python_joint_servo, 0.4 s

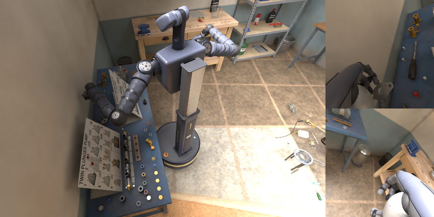R joints -29 69 39 107 90 -70 -27, 420 -479 1041, 0 -1 -100, 88 48 0, 18, tips 15 24 124, 15 70 125, 6 43 74, -10 41 66, -21 39 59. L joints 116 130 -114 119 65 -57 15, 304 579 1007, 3 0 -100, -93 -36 -2, 18, tips 17 -24 106, 17 -69 108, 6 -44 67, -10 -42 59, -22 -41 54. Torso joints 774. Base. Camera -666 522 1860, 56 -31 -77, -52 -85 -4
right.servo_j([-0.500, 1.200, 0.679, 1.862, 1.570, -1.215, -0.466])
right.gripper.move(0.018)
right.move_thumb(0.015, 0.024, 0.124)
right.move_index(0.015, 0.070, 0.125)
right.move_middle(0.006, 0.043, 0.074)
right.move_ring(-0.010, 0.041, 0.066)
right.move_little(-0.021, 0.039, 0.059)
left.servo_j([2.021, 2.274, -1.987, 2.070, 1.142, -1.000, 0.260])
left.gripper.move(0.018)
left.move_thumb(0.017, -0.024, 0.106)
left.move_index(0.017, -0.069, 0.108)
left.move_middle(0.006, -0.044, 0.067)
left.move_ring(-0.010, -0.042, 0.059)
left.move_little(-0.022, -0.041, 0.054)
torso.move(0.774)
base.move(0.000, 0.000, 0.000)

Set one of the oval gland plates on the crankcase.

right.servo_j([-0.499, 1.201, 0.680, 1.861, 1.571, -1.217, -0.465])
right.move_index(0.015, 0.069, 0.125)
left.servo_j([2.060, 2.033, -1.927, 2.163, 1.206, -1.135, 0.414])
left.gripper.move(0.003)
left.move_thumb(0.017, -0.026, 0.106)
left.move_index(0.017, -0.066, 0.107)
left.move_middle(0.006, -0.045, 0.064)
left.move_ring(-0.010, -0.042, 0.058)
left.move_little(-0.022, -0.042, 0.052)
torso.move(0.773)
